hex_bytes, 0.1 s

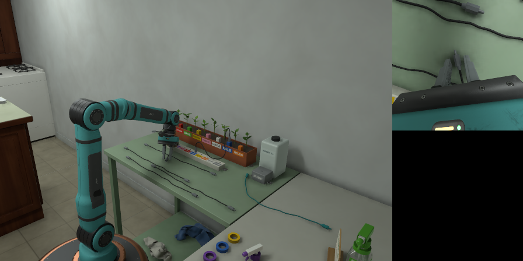R -155 795 1569, -8 93 -35, -97 0 22, 27. Base. Camera 816, 0 37 93, 100 -1 0

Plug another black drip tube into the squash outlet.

800800800800800800C1F800800800
